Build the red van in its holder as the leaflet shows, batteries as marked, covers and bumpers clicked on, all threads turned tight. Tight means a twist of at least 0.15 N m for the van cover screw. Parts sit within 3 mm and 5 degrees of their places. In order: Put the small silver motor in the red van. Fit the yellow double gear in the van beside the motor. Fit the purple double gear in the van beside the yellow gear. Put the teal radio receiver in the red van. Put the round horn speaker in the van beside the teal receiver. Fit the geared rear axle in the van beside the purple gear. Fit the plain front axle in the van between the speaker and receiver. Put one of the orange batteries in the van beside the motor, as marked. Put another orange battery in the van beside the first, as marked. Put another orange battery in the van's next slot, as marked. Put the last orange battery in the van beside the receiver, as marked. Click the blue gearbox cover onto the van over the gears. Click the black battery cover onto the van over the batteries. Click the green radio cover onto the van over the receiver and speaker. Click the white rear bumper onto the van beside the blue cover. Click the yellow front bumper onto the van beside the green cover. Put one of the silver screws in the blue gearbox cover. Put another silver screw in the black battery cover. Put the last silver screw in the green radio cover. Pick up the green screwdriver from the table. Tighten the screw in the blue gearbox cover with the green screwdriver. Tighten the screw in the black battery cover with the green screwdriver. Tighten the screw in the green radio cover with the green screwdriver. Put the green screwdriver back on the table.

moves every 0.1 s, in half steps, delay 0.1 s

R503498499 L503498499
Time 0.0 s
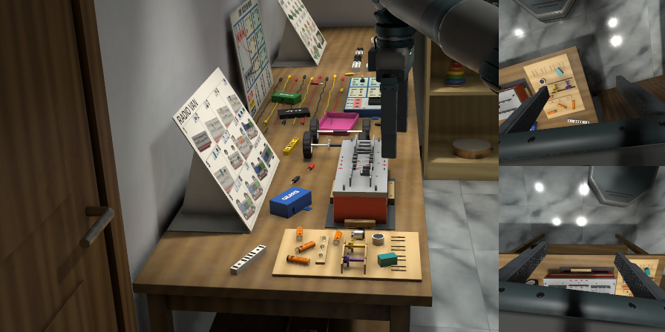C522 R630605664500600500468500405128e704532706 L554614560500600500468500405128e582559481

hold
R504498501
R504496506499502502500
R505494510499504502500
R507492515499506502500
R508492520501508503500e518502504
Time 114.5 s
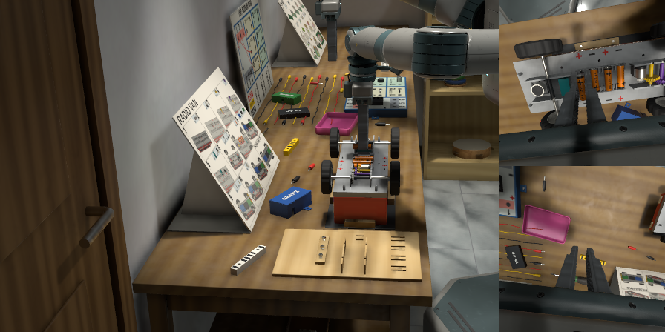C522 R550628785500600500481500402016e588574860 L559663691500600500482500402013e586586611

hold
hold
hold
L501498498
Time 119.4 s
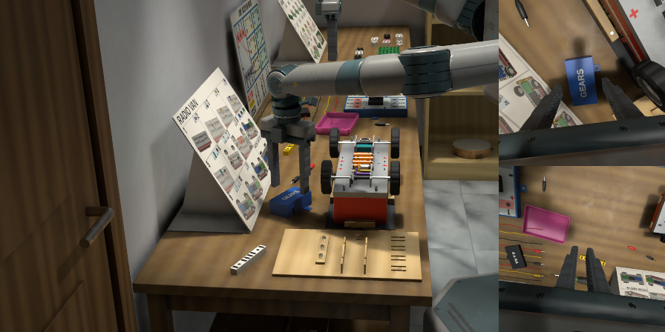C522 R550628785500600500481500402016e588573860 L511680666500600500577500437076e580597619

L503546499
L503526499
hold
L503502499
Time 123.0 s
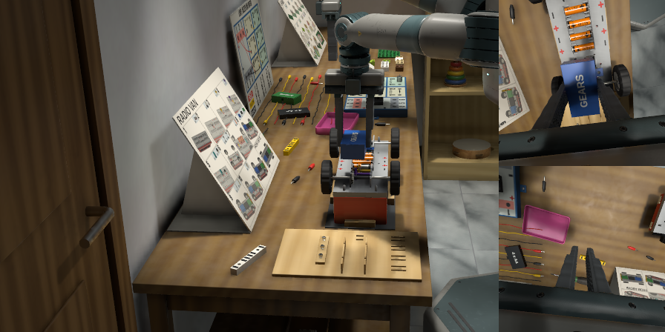C522 R551628785500600500481500402016e588574860 L550650655499600500598501479053e604577590

L509536499
L503516499
hold
hold
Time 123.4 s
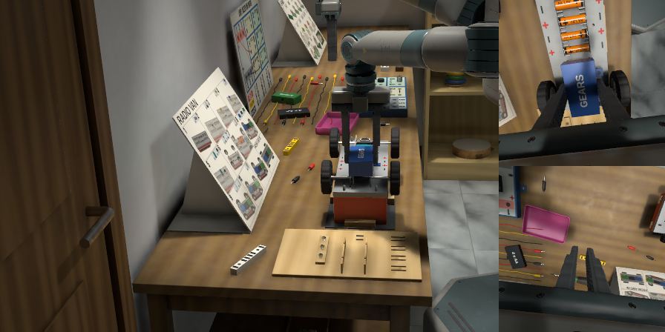C522 R550628785500600500481500402016e588574860 L552658654500600500598500482053e605580588

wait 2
L502500501
L501504503
L501508503
L502510501
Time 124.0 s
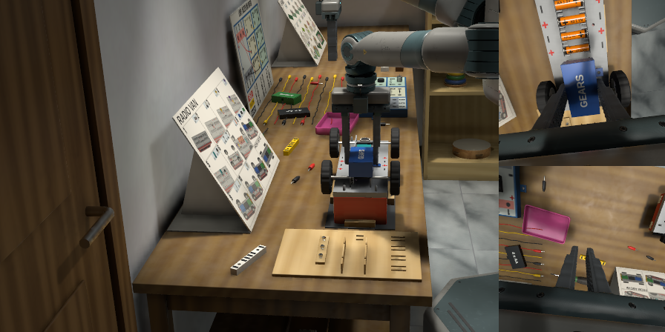C522 R550628785500600500481500402016e588574860 L552659654500600500598500482053e605581588

L502510501
L503510499
L503510499
L503510499502500501500
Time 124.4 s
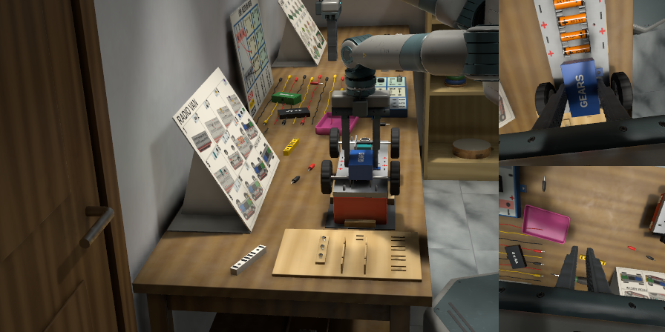C522 R550628785500600500481500402016e588574860 L552661655500600500598500482053e604582588

L502510501
L502510501
L502510501
L502510501
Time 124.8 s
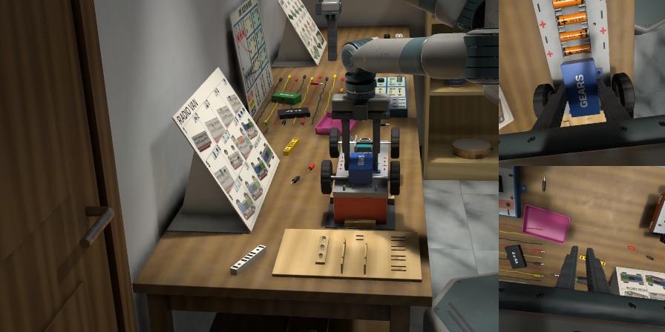C522 R550628785500600500481500402016e588574860 L552663655500600500598500482053e604583588

L503512499
L503512499
L503512499
L503510499
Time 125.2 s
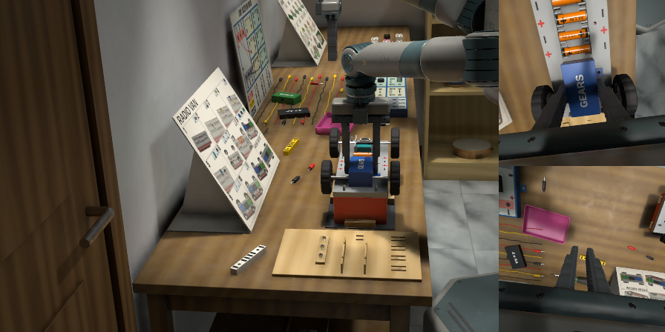C522 R550628785500600500481500402016e588574860 L552665655500600500598500482053e604584588

L503514499
L503516499
L502516501
hold
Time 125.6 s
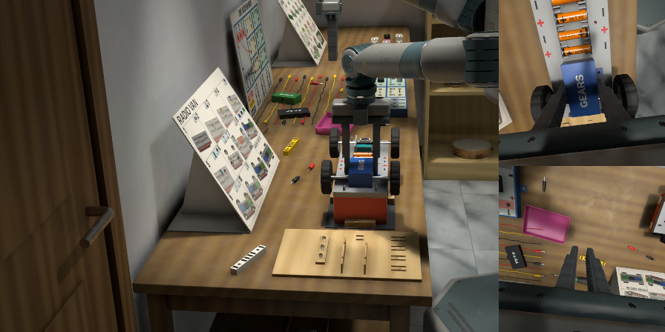C522 R551628785500600500481500402016e588574860 L552666654500600500598500482053e604585588

L501500498500500500500
L503500499
hold
hold
hold
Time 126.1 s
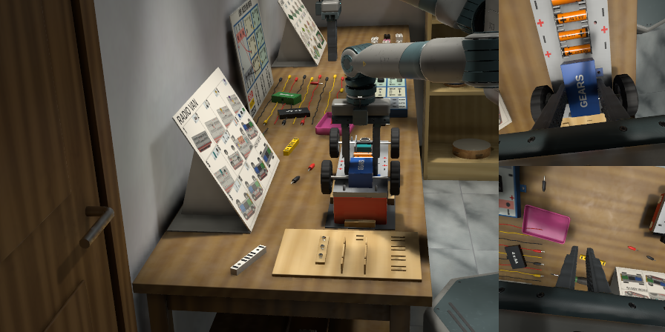C522 R550628785500600500481500402016e588574860 L552666654500600500598500482053e604585588

hold
L502498501
L502496501
L502494501
L502492501
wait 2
L503494499502500501500
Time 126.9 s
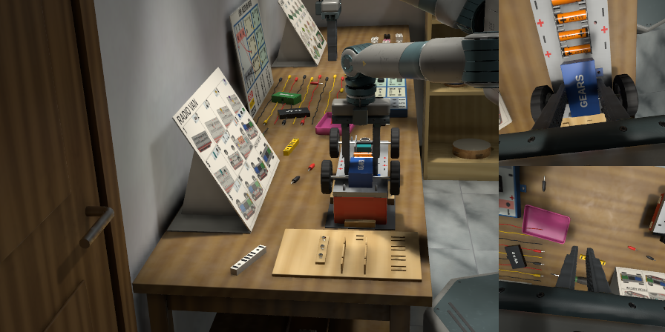C522 R550628785500600500481500402016e588574860 L552666655500600500598500482053e604585588

hold
hold
L502494501
hold
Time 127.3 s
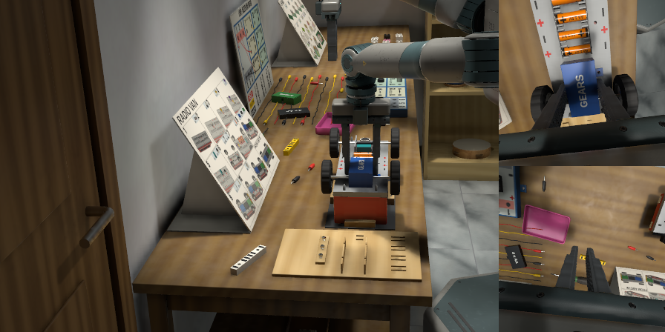C522 R550628785500600500481500402016e588573860 L552666655500600500598500482053e604585588

hold
L503498499500500500500
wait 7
R494510523500498500500 L503498499500500500512
R484522549500494500503
R472538581500490500500 L502498501
R464546602500486500515
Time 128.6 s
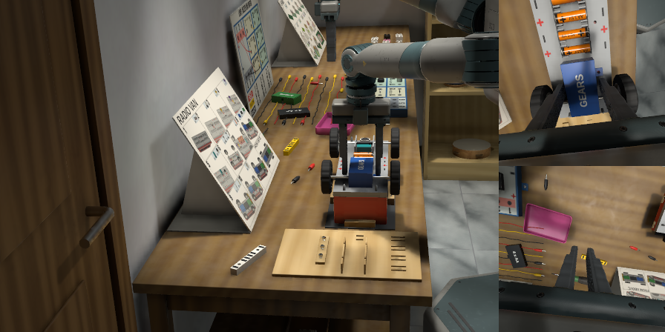C522 R550628786500600500482500402017e590575862 L552666654500600500598500482065e604585588

R460554613500486500500
R459556617500486500519e546542543 L502496501
R459558617501486503500 L503476499502500501500
R459558617501486503518 L504452495
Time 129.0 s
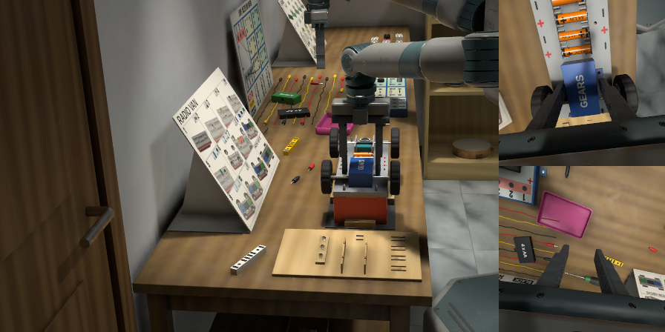C522 R542638806501600499491499400053e598584870 L552666655500600500598500482065e604585588

R459560617501484503500 L514426480
R458560614502484501509 L525414462
R458562614502486501500 L539416435
R458564613501486503500 L550424418
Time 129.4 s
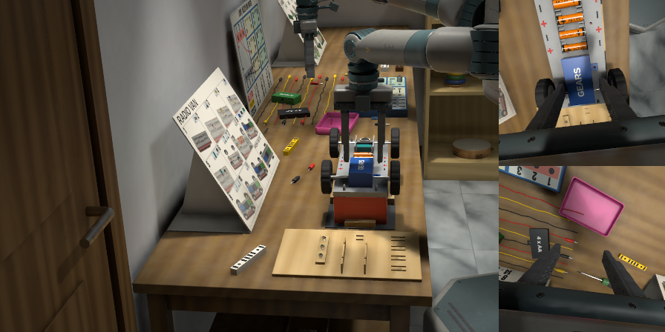C522 R536648824501600499499499400080e605590875 L553657653500600500598500482065e608580585

R459568611501486503500 L556434406e587478445
R460572607503486503500e505518504 L560440401
R463578599503488503500e496514499 L562446397
R468582586503490503500 L560448394
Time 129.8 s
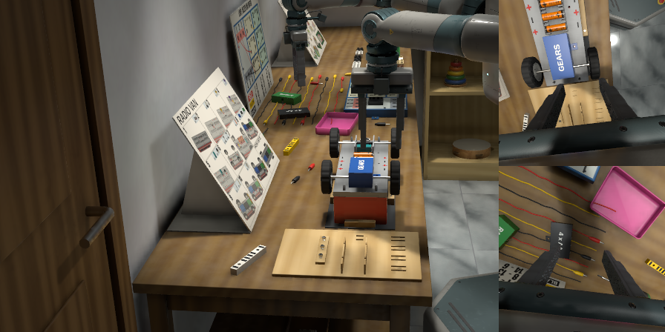C522 R529659844501600499507499400080e607595877 L561644639499600501598501482065e622576575

R478576558 L562452395
R489564530501496503500 L562454395
R495540509 L562458395
L561460399
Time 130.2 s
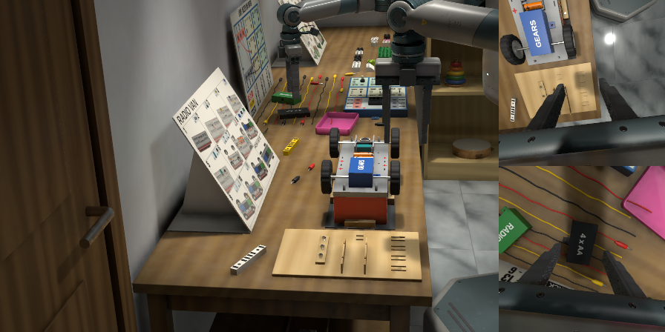C522 R524675858501600500513499401080e607597877 L572635619499600501598501482065e640577566

L552466413
L540474432
L525484460
hold
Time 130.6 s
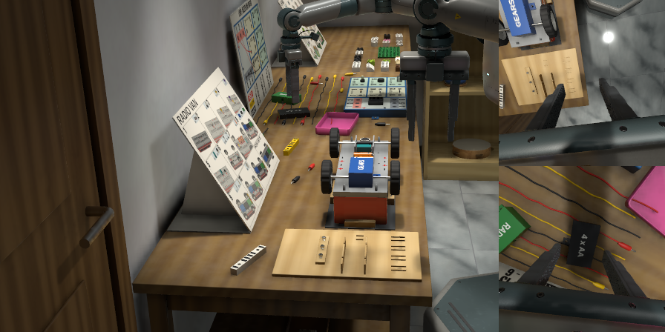C522 R524677858500600500513500401080e606598877 L581629604499600501598501482065e653581562

hold
R503498499 L503498499498500499500
hold
R503500499
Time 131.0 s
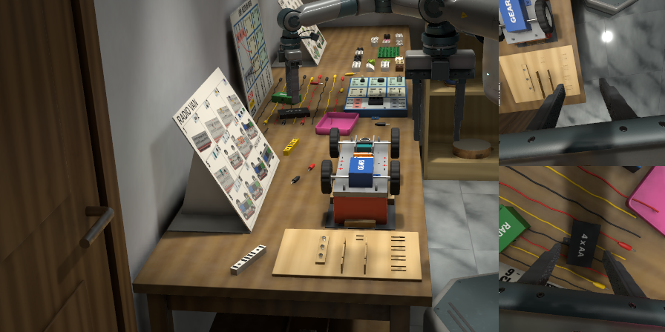C522 R523677858500600500513500401080e606598877 L582628601500600501598500482065e655581561

R503512499500502500500
R503530499501506498500
R505548498
R505556498500506500500
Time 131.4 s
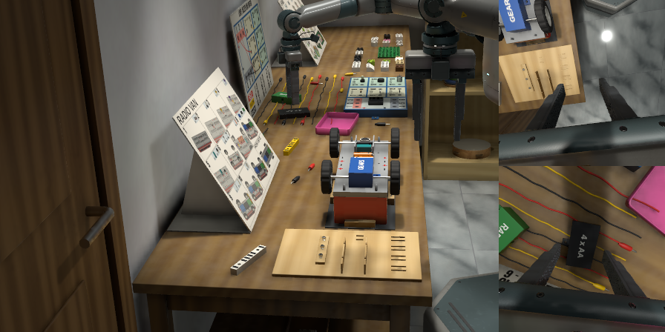C522 R524679858500600500512500401080e606599877 L582628601500600500598500482065e655581561

R504550500
R503538499
hold
R503508499
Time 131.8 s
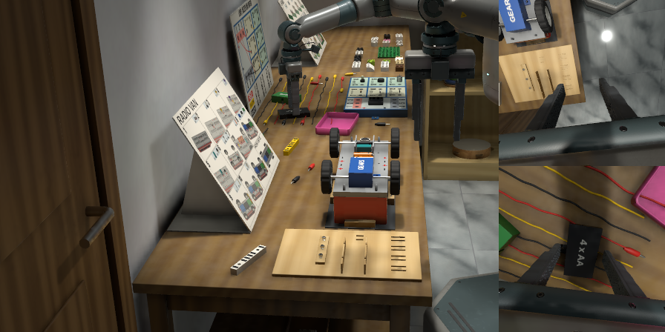C522 R524688858500600500509500400080e605601876 L582628601500600500598500482065e655581561

hold
hold
R502498501500500500460
R502498501500500500460
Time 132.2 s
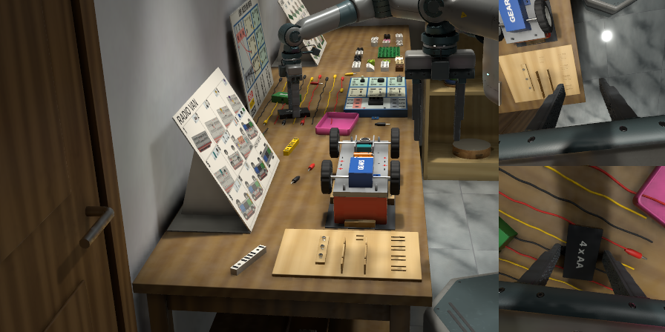C522 R524690858500600500509500400079e605602876 L582628601500600500598500482065e655581561

R500498500500500500460
R501498498500500500490
R501498498500500500490
R503498499500500500490
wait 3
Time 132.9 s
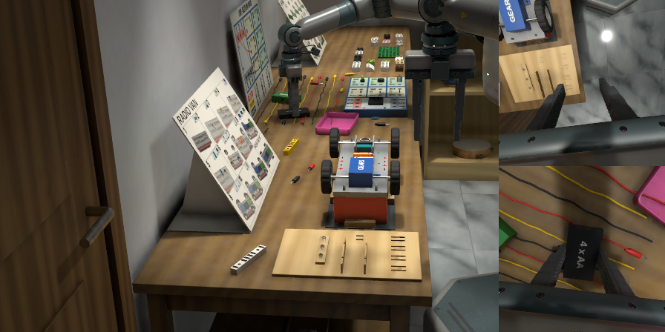C522 R524690858500600500509500400058e605602876 L582628601500600500598500482065e655581561

hold
R501472496500498500500
R505444487500492500500
R508416460500474500500e504474501 Le497498501
R516406433500452500500e500472500
R520408407500434500500e490468492
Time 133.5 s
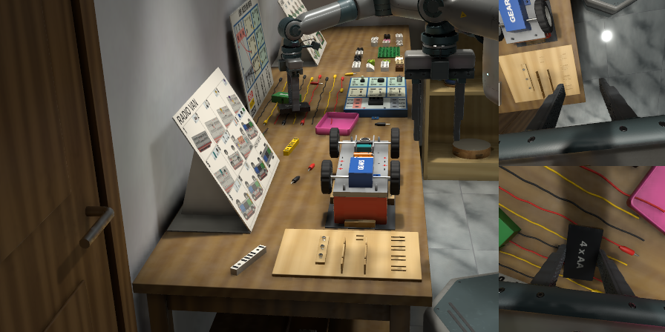C522 R525683855500600500515500401058e606600877 L582628601500600500598500482065e655581561

R523418391500422500500e481474489 Le497498501
R525430381501416498500
R527436376501412498500 L500498500
R528446374499408497500
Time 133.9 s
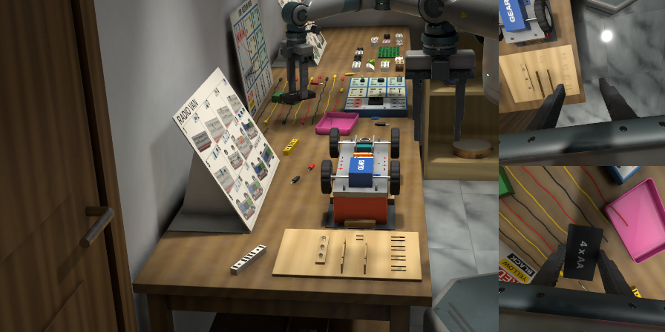C522 R527668838499600501555501416058e604595875 L582628601500600500598500482065e655580561

R529450370498406499500
R527456369498406499500e448472462
R530458368498406499500
R528462367498406499500
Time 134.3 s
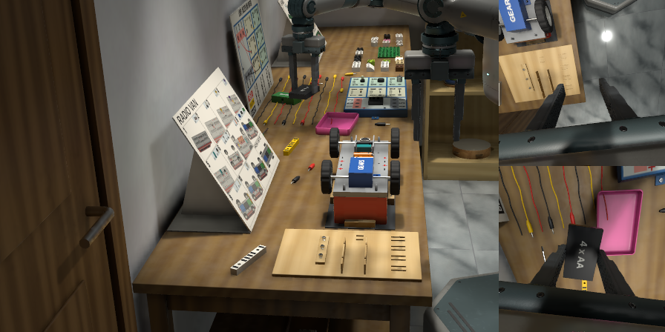C522 R532659816500600501591500458058e597592871 L582628601500600500598500482065e655580561

R530466366498404499500
R529468366500404500500
R529470366500404500500e429470427
R529472366498404499500
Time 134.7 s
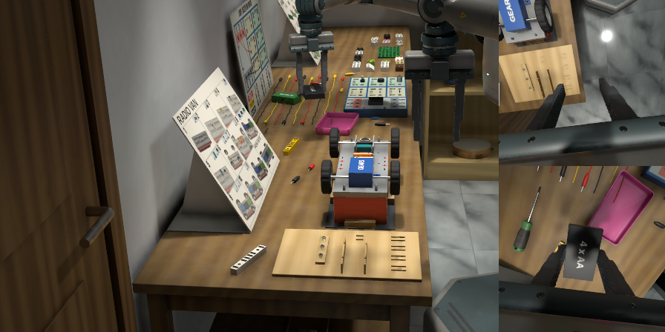C522 R536654793500600501599500514058e586587862 L582628601500600500598500482065e655580561

R529474366498404499500
R529478366498402499500
R529480366498402499500e431482400
R529482366498402499500e435482395
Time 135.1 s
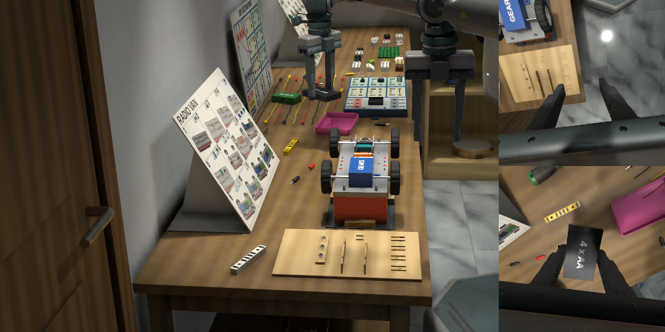C522 R540649769500600501575500566058e574582847 L582628601500600500598500482065e655580561

R531482364498402499500e437486387
R531486364500402500500e441490382
R529488364500402500500e446494380
R529492364498402499500e452498371
